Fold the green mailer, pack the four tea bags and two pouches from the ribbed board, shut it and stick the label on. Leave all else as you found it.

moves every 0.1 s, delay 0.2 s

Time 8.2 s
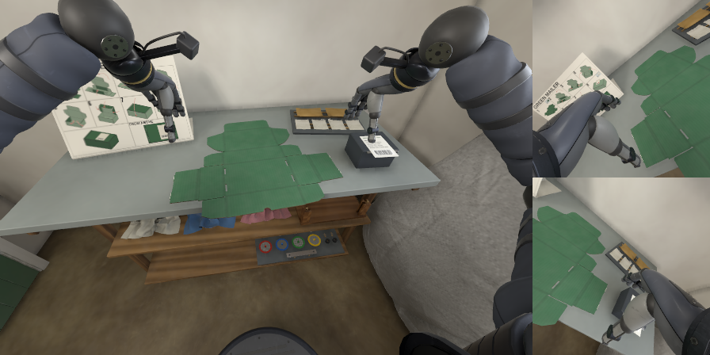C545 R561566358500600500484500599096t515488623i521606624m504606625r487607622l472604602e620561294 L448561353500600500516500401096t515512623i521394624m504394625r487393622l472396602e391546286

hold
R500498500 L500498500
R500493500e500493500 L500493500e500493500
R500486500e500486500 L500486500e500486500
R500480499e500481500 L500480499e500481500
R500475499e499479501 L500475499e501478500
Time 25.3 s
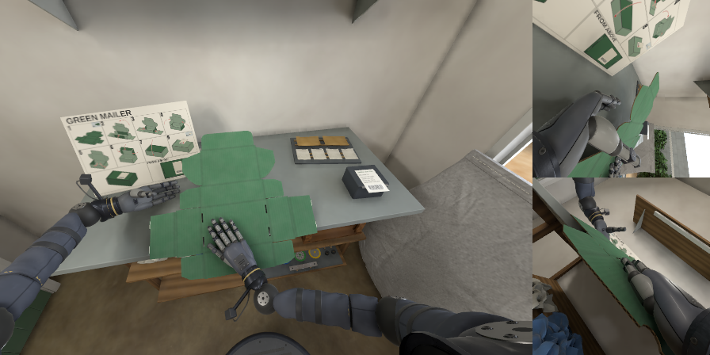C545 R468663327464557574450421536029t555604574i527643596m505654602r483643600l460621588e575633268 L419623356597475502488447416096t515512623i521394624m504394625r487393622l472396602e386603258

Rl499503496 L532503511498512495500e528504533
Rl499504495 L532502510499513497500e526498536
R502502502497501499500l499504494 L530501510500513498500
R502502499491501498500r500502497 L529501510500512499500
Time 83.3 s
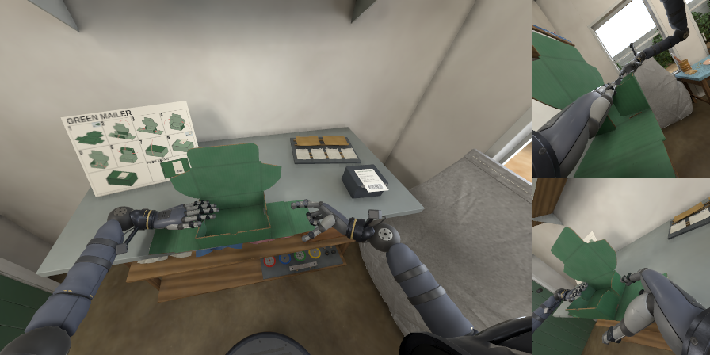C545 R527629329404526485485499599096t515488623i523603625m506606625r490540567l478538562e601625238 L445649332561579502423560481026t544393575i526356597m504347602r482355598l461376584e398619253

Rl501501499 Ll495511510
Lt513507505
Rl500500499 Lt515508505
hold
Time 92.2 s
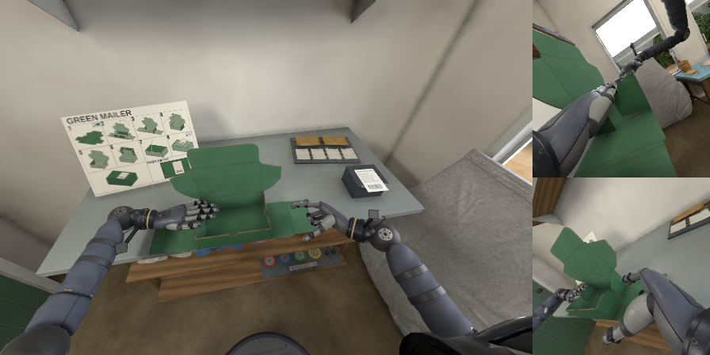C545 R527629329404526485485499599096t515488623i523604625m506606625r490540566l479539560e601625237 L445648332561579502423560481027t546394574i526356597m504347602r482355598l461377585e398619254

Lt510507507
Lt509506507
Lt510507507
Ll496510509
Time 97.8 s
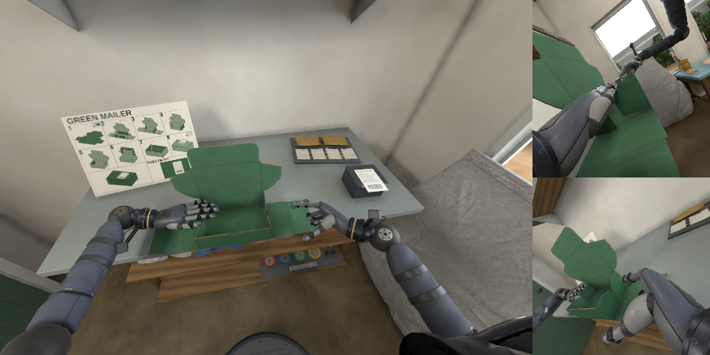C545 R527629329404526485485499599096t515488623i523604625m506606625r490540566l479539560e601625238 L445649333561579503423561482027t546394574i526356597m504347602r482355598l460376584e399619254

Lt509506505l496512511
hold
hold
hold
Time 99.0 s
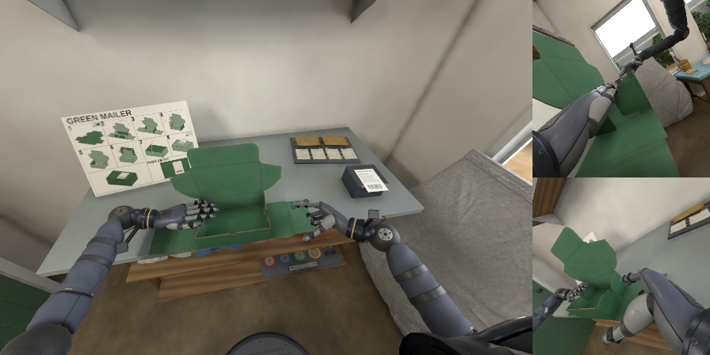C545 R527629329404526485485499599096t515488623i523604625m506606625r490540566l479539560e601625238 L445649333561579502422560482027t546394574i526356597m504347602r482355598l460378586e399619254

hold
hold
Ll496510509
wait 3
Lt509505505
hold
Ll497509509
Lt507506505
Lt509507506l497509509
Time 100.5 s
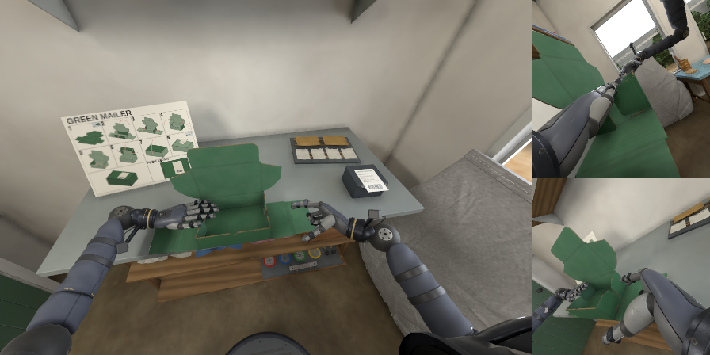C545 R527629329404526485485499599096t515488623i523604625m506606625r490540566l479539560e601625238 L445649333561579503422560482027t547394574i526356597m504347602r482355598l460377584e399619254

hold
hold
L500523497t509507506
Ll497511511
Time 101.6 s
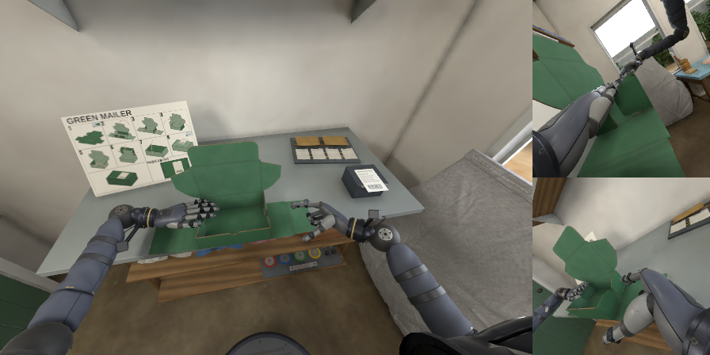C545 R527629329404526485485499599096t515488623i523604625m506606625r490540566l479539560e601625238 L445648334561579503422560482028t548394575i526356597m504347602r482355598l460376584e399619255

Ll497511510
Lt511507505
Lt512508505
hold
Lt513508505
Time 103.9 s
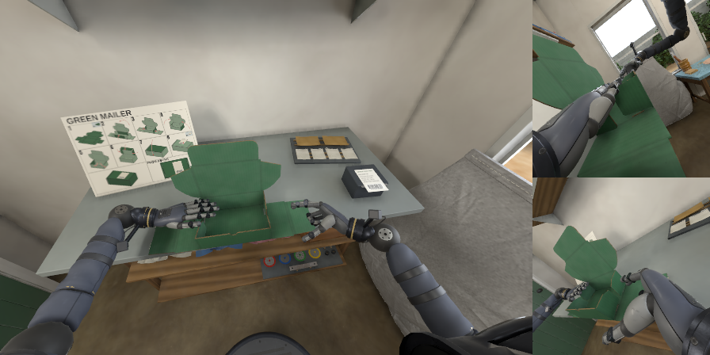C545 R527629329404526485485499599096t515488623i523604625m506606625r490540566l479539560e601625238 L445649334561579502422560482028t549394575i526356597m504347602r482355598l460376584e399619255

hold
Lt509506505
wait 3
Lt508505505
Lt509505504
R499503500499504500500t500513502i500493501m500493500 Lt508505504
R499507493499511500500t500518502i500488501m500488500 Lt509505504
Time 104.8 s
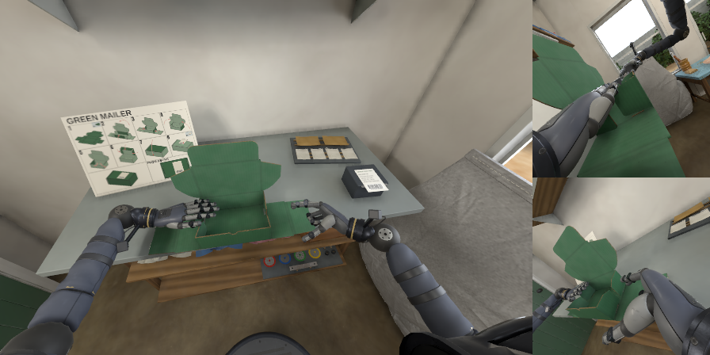C545 R527629329404526485485499599096t515488623i523604625m506606625r490540566l479539560e601625238 L445649334561579503422560482028t547394575i526356597m504347602r482355598l460376584e399619255

R498509485500518501500t500516501m500488500
R498510481500523502500t500511500m500488500
R498510481500525502500t500512500i500494499m500488500
R498510481500525502500t500513500i500491499m500488500e453497440 Lt510506504
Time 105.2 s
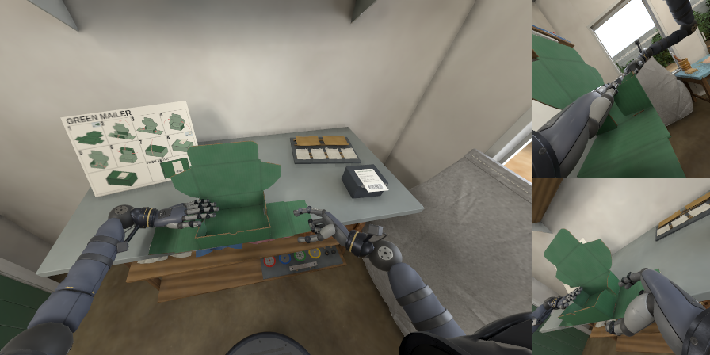C545 R527632324403524509509499600070t515507625i523592626m506592625r490540566l479539560e596625220 L445649334561579503422560482027t547394574i526356597m504347602r482355598l460376584e399619255

R497511481500525502500t500505500i500491500m500488500e447493443
R497513482500525502500t500503500i500489500m500490500e451487451 Lt511507504
R496520487501520503500t500502500i500490500m500495500e483488473
R496533496502511505500i500495500m500497500e536494511
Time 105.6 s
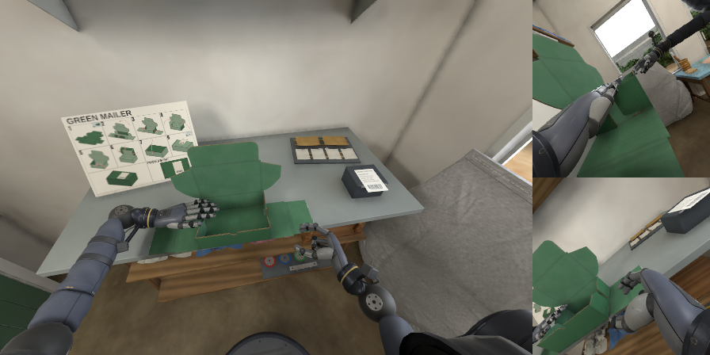C545 R527636316413521545546500589047t515517625i523581626m506576626r490540566l479539560e576622196 L445649334561579503422560482027t548394574i526356597m504347602r482355598l460376584e399619255

R498544503503504505500t500499500m500499500e562501540 Lt510506505
R501541510503501505500t501506499i500496499m500496499r500500499
R500530515502501504500t500501500i500498500m500499500r501500500 Lt508505505
R496516520t501508499i500495499m500497499r500500499l500500499
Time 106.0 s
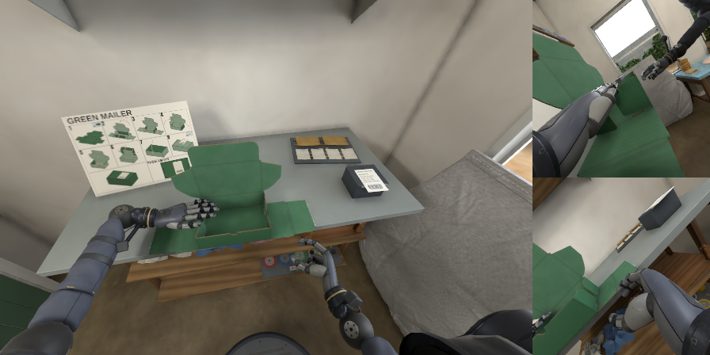C545 R526651315417512554555500584040t515519625i523574625m506573625r490540566l479539560e592621207 L444649333561579502422560482028t549394574i526356597m504347602r482355598l460376584e398619255

R494505524500500500500t500499500i500501500m500501500r500500501l501500500
R496492520
R499480513l500500501
R500471506499500499500
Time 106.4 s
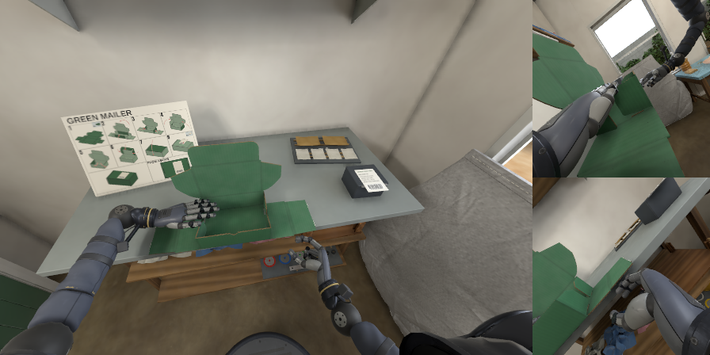C545 R526653323417510555555500584035t515522624i523572625m506572625r490540566l479539559e592625214 L445649333561579503422560482027t548394574i526356597m504347602r482355598l460376584e399619255

R499465504499500498500
R498465505500497495500i501501500
R496469509503492492500
R494476513506488489500
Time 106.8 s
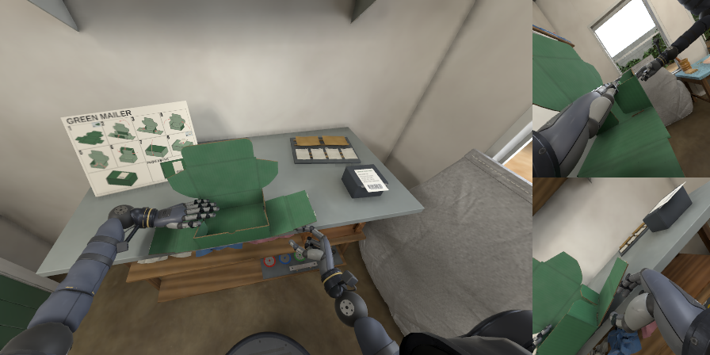C545 R526639324416513553553498585037t515520624i523573625m506573625r490540567l478539560e576627204 L445649334561579503423561482027t548394574i526356597m504347602r482355598l460376584e399619255

R493481517509484487500i501501501 Lt508506506
R492484518510482487500
R490485518509481487500
R487487516509482486500e549487555 L503523497493501503500t510508505
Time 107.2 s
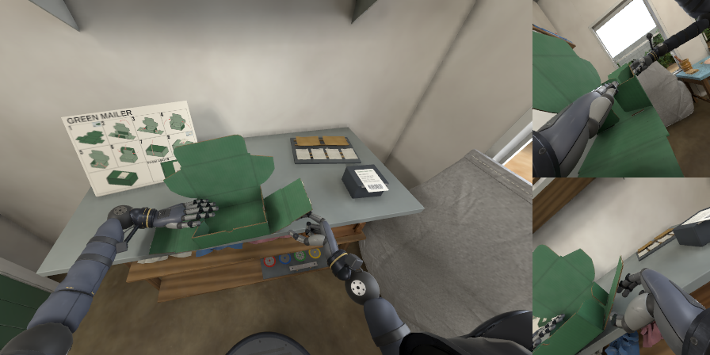C545 R523630329410523536531479593037t515520624i524573626m506573625r490540567l478539560e589628217 L444649334561579503423561481027t548394574i526356597m504347602r482355598l460376584e399619255

R485488514510482486500e538485552 Lt511508505
R483490512510482486500e529485551 Lt511507505
R482491511509482485500 Lt510506505
R481493510509482485500
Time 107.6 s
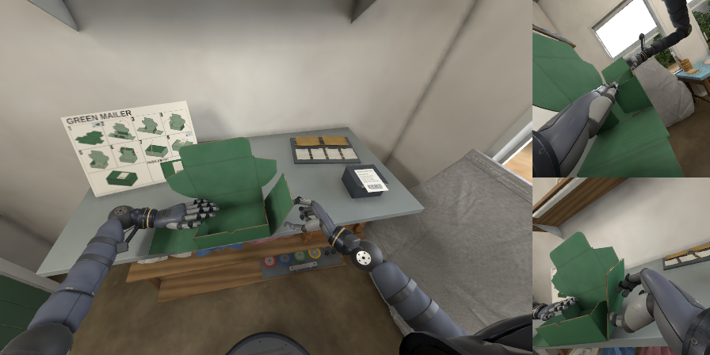C545 R517625333409539515500462593037t515520624i524573626m506573625r490540567l478539560e606622239 L445649334562579503423561481028t549395574i526356597m504347602r482355598l460376584e399619255

R479493508509482485500 Lt509506505
R478495506509482485500i500502499 Lt508506505
R479496506509483485500 Ll497510510
R481497505509483485500
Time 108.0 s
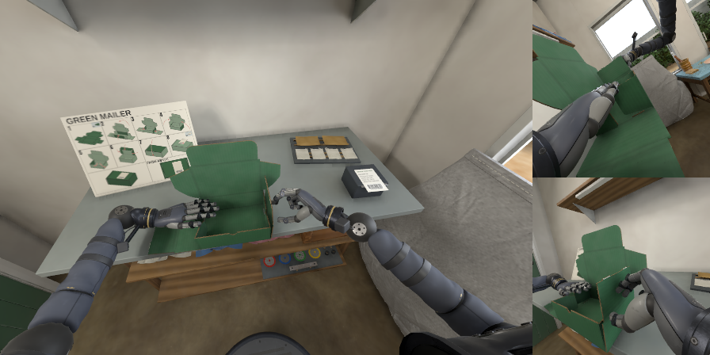C545 R509622334418558499466454582038t515520624i524573626m506573625r490540567l478539560e609617258 L445649334561579503423561482028t549394574i526356597m504347602r482355598l460376584e399619255

R483499504509482485500
R485500503509482485500i500502501 Lt508506505
R486502503509482485500
R487503503509482485500
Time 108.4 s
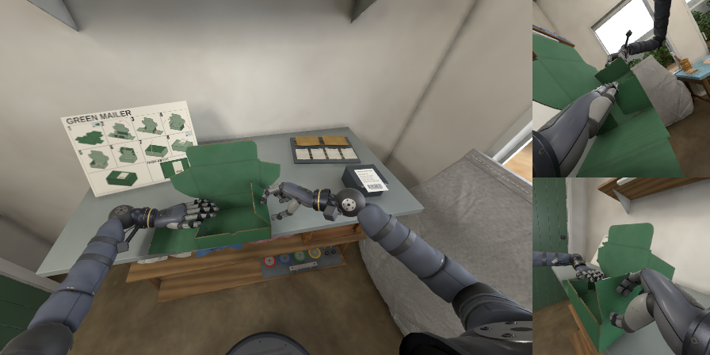C545 R503621335435575489436454562038t515520624i524573625m506573625r490540567l478539560e606614274 L445649333561579503422560482028t548394574i526356597m504347602r482355598l460376584e399619255

R489504503509482485500 Lt507505505
R491506504509483485500
R493508505509483485500 Lt506504505
R494509506509482485500i501500500
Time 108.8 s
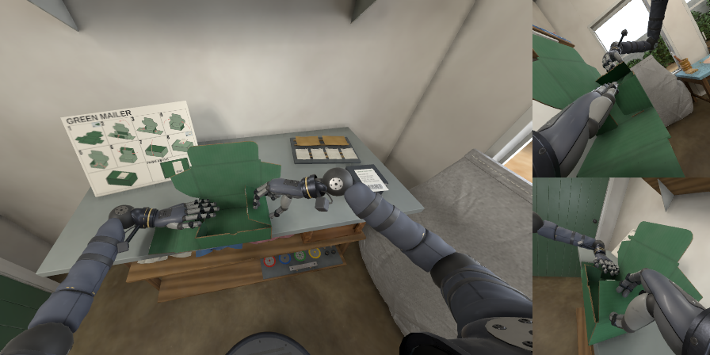C545 R500623335457589486414464536038t515520624i523575625m506573625r490540567l478539560e600610287 L445649334561579503422560482028t548394574i526356597m504347602r482355598l460376584e399619255

R496510506509482485500i501499500 Lt506504505
R497512507509483485500i500498500m500501501 Lt507505505
R498514508509483485500
R498514508508484486500 Lt510507505
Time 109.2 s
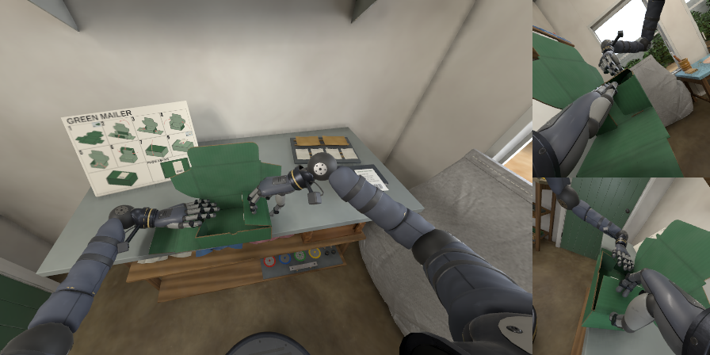C545 R500626336481598491402481507039t515520624i524574625m506574625r490540567l478539560e594605298 L445649333561579503422560482027t546393574i526356597m504347602r482355598l460376584e399619255

R498512507507486487500 Lt512508505
R499509506504491491500 Lt510506505
R499505505501496496500 Lt511506505
R499504504500499499500
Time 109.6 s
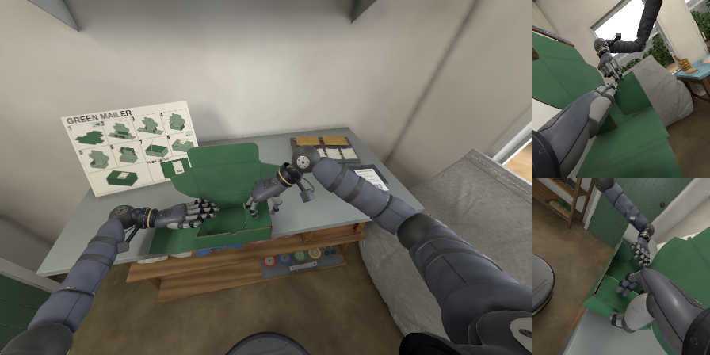C545 R500630338499600500401499486038t515520624i524573625m506574625r490540567l478539560e588602304 L445649333561579503422561482027t546394574i526356597m504347602r482355598l460376584e399619255

Rm500499500 Lt511507504
hold
Lt513508504
R499503503 Lt516508504
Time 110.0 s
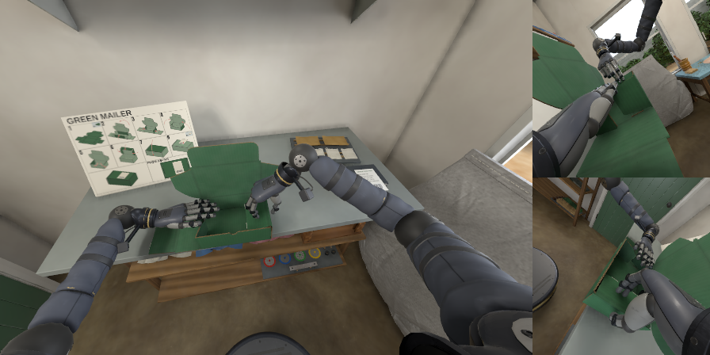C545 R500630339500600501401500484038t515520624i524573625m506574625r490540567l478539560e587602305 L445649334561579503422560482027t546394574i526356597m504347602r482355598l460376584e399619255

Rm500498501 Lt516508504
Lt515508504l497511511
Lt512507505
Rm500498500 Lt513507505
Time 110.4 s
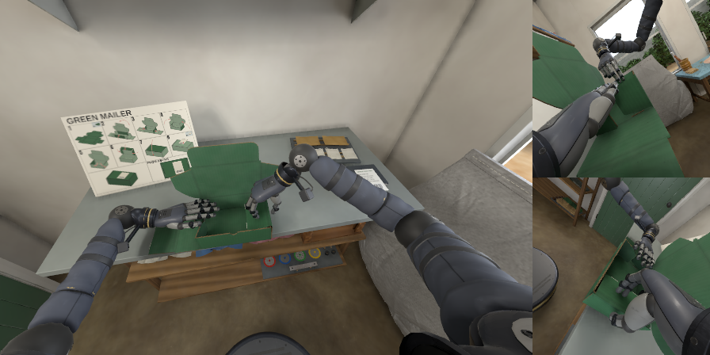C545 R500630338500600501401500484038t515520624i524573625m507574626r490540567l478539560e587601305 L445649334561579503422560482028t548394574i526356597m504347602r482355598l461376584e399619255

Ri500499500m500496499
R497506506t500505500i500495500m500493499 Lt512507505
R495509511i500495500 L499523498494501503500t510506505
R496510512i500495500
R499509508t500501500i500499500m499499500r500500499
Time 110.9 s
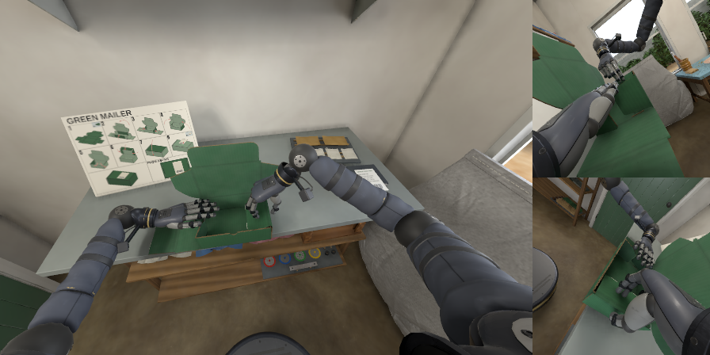C545 R500631339500600501401500484033t515522624i524570626m507571625r490540567l478539560e586602305 L445649334561579503422561482028t548394574i526356597m504347602r482355598l461376584e399619255

R501509505t500507499i499497499m499497499r500500498l501500498 L500522498
R502508504 Lt511507505l496511510
R501508504r500501498
R500508504t500503499r500501498l500501498 Lt512508505l496511510
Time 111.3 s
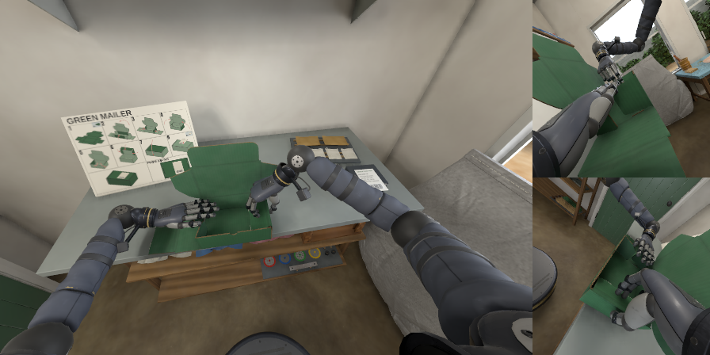C545 R500634341500600501401500484027t515525624i523567625m506568625r490540565l479539559e586602305 L445649334561579504422560483027t548394574i526356597m504347602r482355598l461377585e399619255

R499508504
R499508504
R499507504 Lt511507505l496509509
Rt500503500i500497500m500498500 Lt512507505
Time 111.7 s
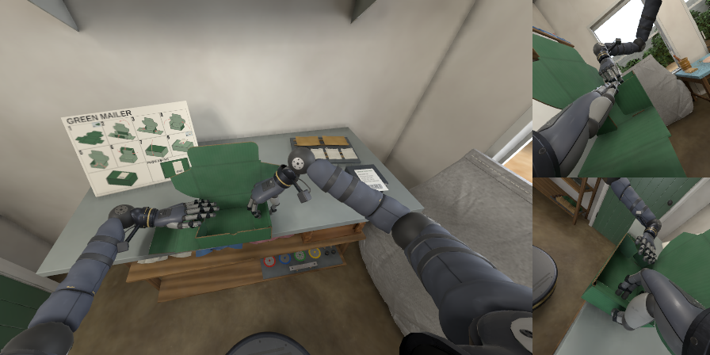C545 R500635341500600501401500484024t515527623i523566625m506567624r490541563l479540557e586603304 L445649334561579503422560483028t548394574i526356597m504347602r482355598l460378586e399619255

R499504503 Lt510506505l497510509
Rt500504500i500497500m500498500 Lt510506505l497509509
Rt500506499i500496500m500497500r500500499 Lt508506505l497509509
Rt500507498i500495499m500496499l500500499 Ll497509509
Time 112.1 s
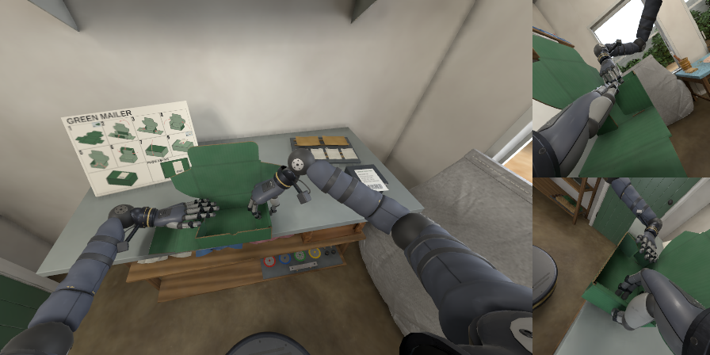C545 R500636341500600501401500484022t515528624i523565625m506566624r490541563l479540557e586603304 L445648334561579504422560483028t549394574i526356597m504347602r482355598l460378586e399619255

Rt500509498i500494499m500496499r500500499 Ll497510510
Rt500510498m500495499r500500499 Lt507506505l498510510
Rt501511498i499494499r500501498l500500499
R500502503t501512497i499493498m500495499 Lt506505506l497510510
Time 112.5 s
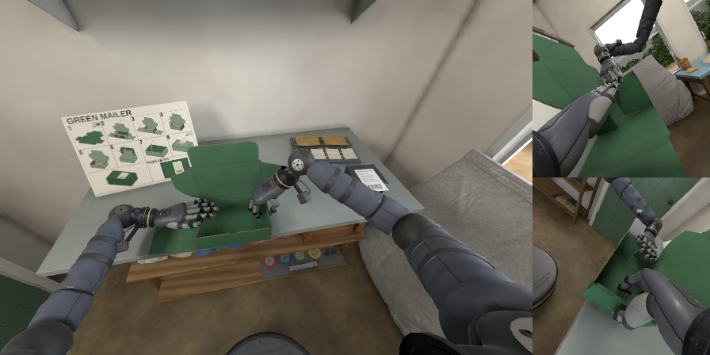C545 R500636341500600501401501484018t515530624i524563625m506563624r490541562l478540556e586603304 L445648334561579503422560483028t549394574i526356597m504347602r482355598l460376584e399619255

R501502503t501514496i499493498m500494498 Lt508506506l497510510
Rt501514496i499491498m500493498l501500499 Lt507505506
Rt501514496i499490497m500492497 Lt504504506
Rt501516496i498489497r500500499 Lt503504505
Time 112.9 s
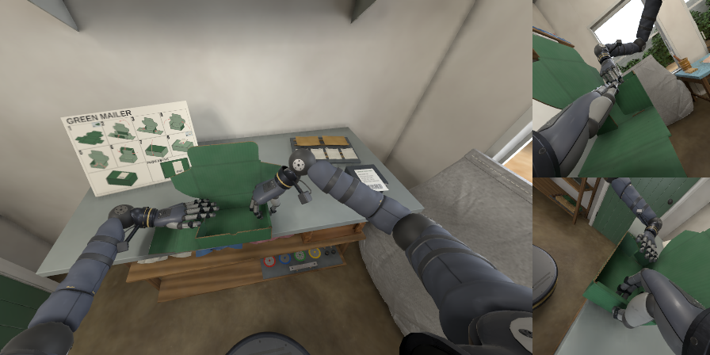C545 R501636341500600501401500485015t515532623i524562625m506562625r490542560l478540555e587603304 L445648334561579504422561483028t549394574i526356597m504347602r482355598l460376584e399619255

Rt501517494i498489496m499491496l500501499 Lt505505505l498511511
Lt505505504
Rt502520493i499488496m499490496 Lt508505504
hold
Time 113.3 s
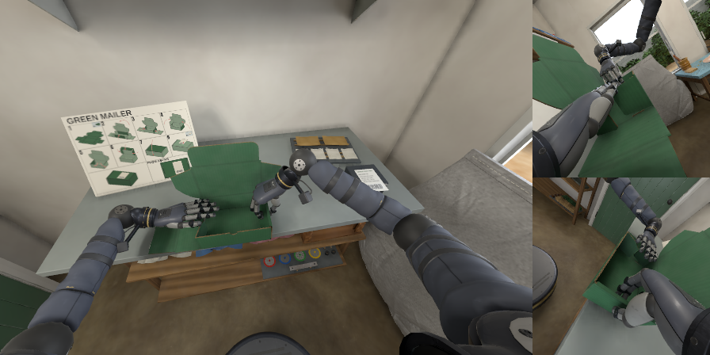C545 R501636341500600500401500485014t515532624i523561625m506561625r490542559l479541554e587603304 L445649334561579504422560483028t546394575i526356597m504347602r482355598l460376584e399619255

Rt502522492i498487495m500489495r500500499l500500499 Lt507504504
Lt508505504l498512511
Rt502524491i497486495m499488495r499501498 Lt507505504
Rt502525490 Ll498510509
Rt503526490i498485495 Lt507504504l498509509
Rt503527489i498485494m500487494l500501499 Lt508505504l498510509
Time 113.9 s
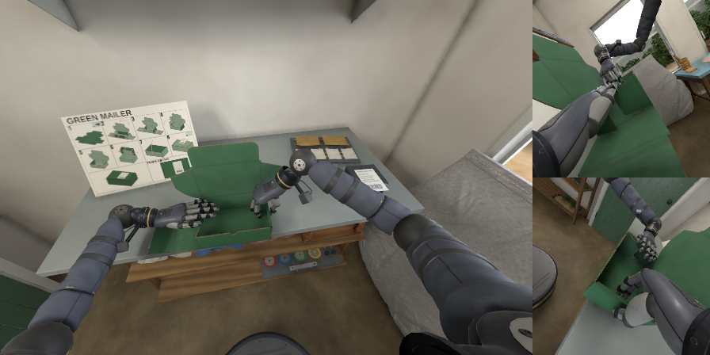C545 R501636341500600500401500485013t515532624i523561625m506561625r490542558l478541553e587603304 L445649334561579504422560483028t546394575i526356597m504347602r482355598l460379586e399619255

Rt503528489i498484494r500500499 Lt506504504l498510509
Rt503529487m500486493 Lt507504504
Rt503530487i497483493 Lt506503504l498510509
Lt507504504
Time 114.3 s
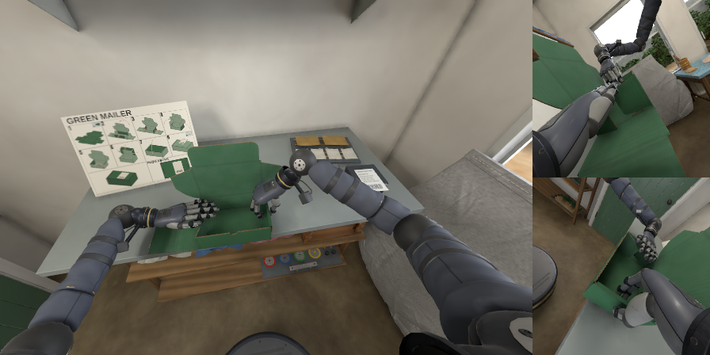C545 R501636341500600500401500485013t515532624i524560625m506561625r490542557l478542552e587603304 L445649334561579504422560483028t546394574i526356597m504347602r482355598l460379586e399619255

hold
Lt505504504
R499503503499500501500 Lt506504504
R500502503499500504500
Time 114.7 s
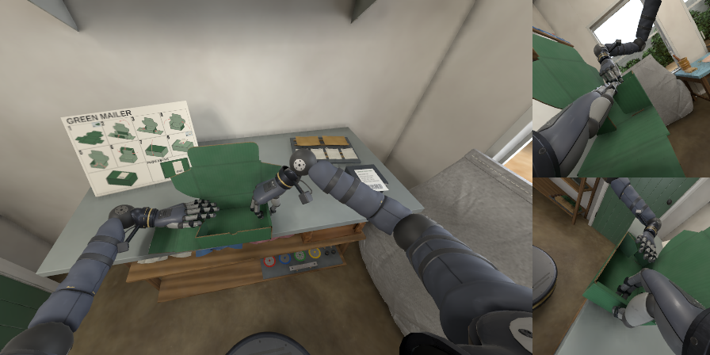C545 R501636341500600500401500485013t515533624i523560625m507561625r490542557l478542552e587603304 L445649334561579504422560483027t546393574i526356597m504347602r482355598l461379586e399619255

R500500503499500507500 Lt507505504
R500499503498500508500
R500498504498500508500 Lt508505504
R500499503498500508500 Ll498509509
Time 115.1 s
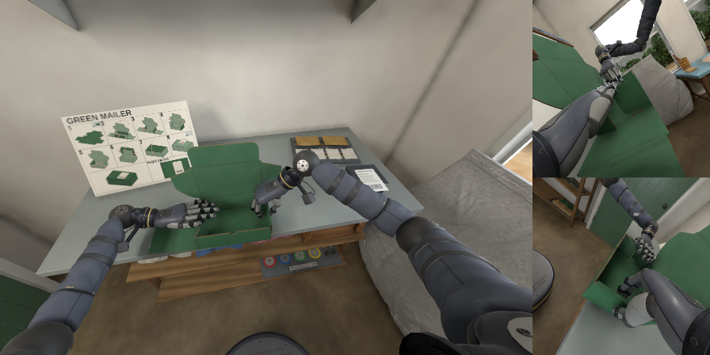C545 R501636341493600500401493485012t515533623i523560625m507561625r490542557l478542552e589605301 L445649334561580504422560483027t547393574i526356597m504347602r482355598l461379586e399619255

R500498503499500507500 Lt508505505
R499499503499500507500
R498499504499500505500t504525489i498484493m498486493r500501499l500500499 Ll498509509
R498500503499500503500t504525489i498485494m498487494 Ll498508508
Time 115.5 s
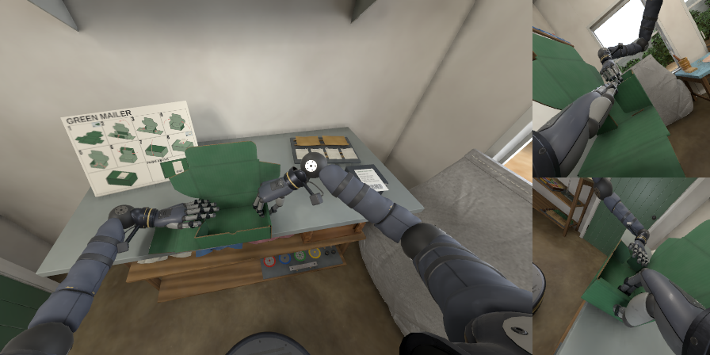C545 R502635341482598498403482485006t515537622i523558625m507559624r490542557l478542552e591607298 L444649334561579504422560483027t547394574i526356597m504347602r482355598l461378585e399619255

R497501503 L500522498t508506505
hold
Rl501500500 Lt509506505
R497503504500499498500 Ll497509509
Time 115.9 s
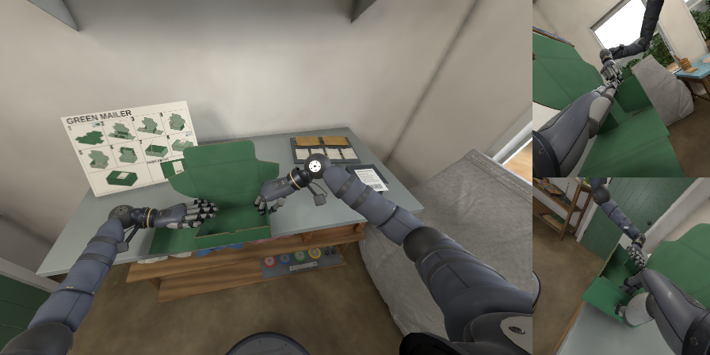C545 R502634341478597497404478485003t515538622i522556624m505557624r490543556l478542551e592607298 L444649334561579504422561483027t548394574i526356597m504347602r482355598l461377585e399619255

R496507503501496492500
R495510503502494487500
R495512503502494485500
R495513503503495486500 Lt503502501
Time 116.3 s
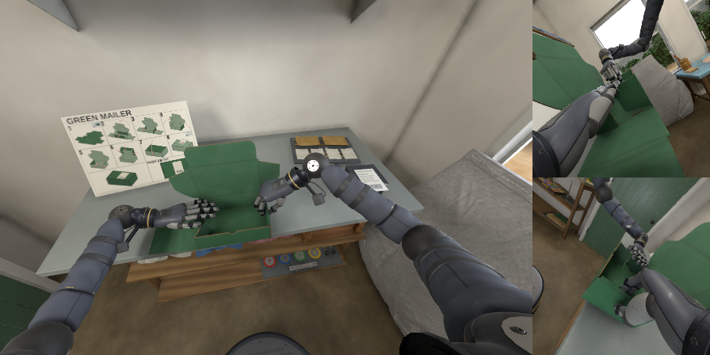C545 R502636341485599498403485481003t515537623i522556624m504556624r490543556l478542551e589605301 L444649334561579504422560483028t551395574i526356597m504347602r482355598l461377584e399619255

R496517503502497489500t503527488m501490495 Lt502500499l497510511
R497519503501499492500t503528487i499487495 Lt502499498
R498519503 Lt502499498l498511512
Lt500499498l499513514
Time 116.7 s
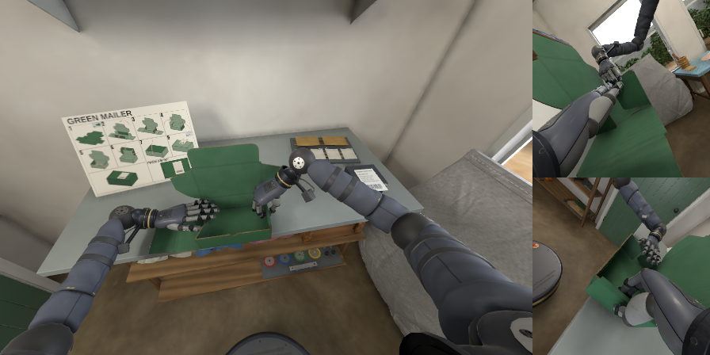C545 R502637342502600502403502475003t516536623i522555624m506554622r490543556l478542551e585603306 L444650334560580505421560484032t556399578i526356597m504347602r482355598l459374581e399619256

Lt499498498
Ll499513514
R499518503498499498500t502525489i497490496m499493497 Lt498499499l499513513
R499519503t501522491i498492497m499495498
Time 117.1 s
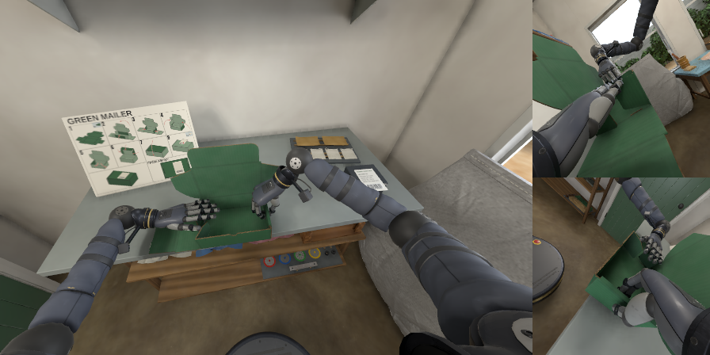C545 R501638342503600503403504476003t517536623i524555624m506553622r490543556l478542551e584603306 L444649334560580505421560485030t557397575i526356597m504347602r482355598l458375582e399619256

R499520502499500497500t501520493i498493497m500496499 Ll500514514
R499517502t500518493m500497499
R499517502t500517494i499494498
Rt500517494 Ll500512512
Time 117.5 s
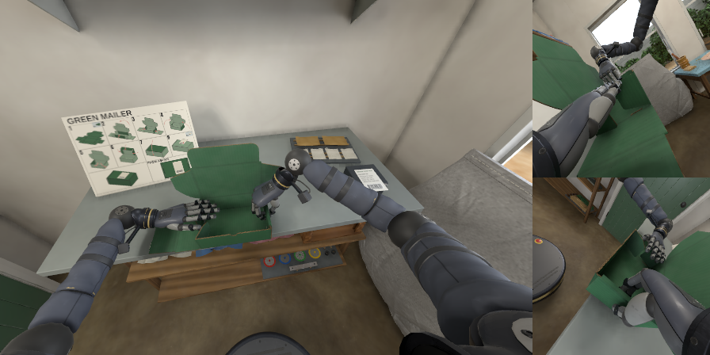C545 R501639342505600503403506475004t517535623i523555624m506554622r490543555l478542551e584603306 L445649334560580505421560485030t555396574i526356597m504347602r482355598l459376584e399619255

Rt500516495m500498500
R499515502498500498500i499495499
Rt500516495 Ll500512512
hold
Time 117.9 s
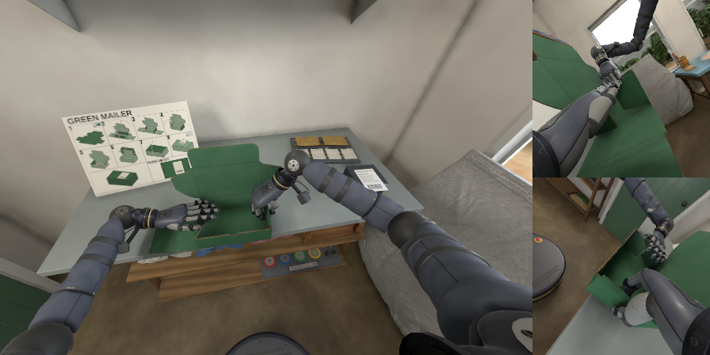C545 R501640342506600504403506475004t517535624i523555624m506553623r490543554l478542551e584603306 L445649334560580505421560485030t555396574i526356597m504347602r482355598l459376584e399619255

R500515502t500516495i499496498
R500516502
R500517502 Ll500511512
R500518502
